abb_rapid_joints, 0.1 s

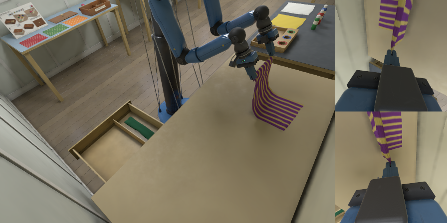R joints -12 14 112 -3 -96 -79, 585 -118 1053, 49 6 -87, 87 -2 49, 2. L joints -11 14 112 -3 -96 -83, 585 125 1053, 50 -5 -87, -87 4 -50, 2. Torso joints 771. Base. Camera 811 -938 1698, -50 45 -74, 76 64 -13
T_ROB_R: MoveAbsJ [-12.2,14.2,111.6,-2.8,-96.1,-78.7], vmax, fine, tool0;
T_ROB_R: g_MoveTo 2.3;
T_ROB_L: MoveAbsJ [-11.3,13.8,112.0,-2.5,-95.9,-82.9], vmax, fine, tool0;
T_ROB_L: g_MoveTo 1.6;
Set_torso [770.6];
Set_base [0.0,0.0,0.0];

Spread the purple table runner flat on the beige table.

T_ROB_R: MoveAbsJ [-13.2,7.7,113.7,-2.6,-95.9,-77.4], vmax, fine, tool0;
T_ROB_R: g_MoveTo 4.3;
T_ROB_L: MoveAbsJ [-12.3,7.5,114.0,-2.6,-95.9,-81.7], vmax, fine, tool0;
T_ROB_L: g_MoveTo 0.0;
Set_base [0.1,-0.1,0.0];
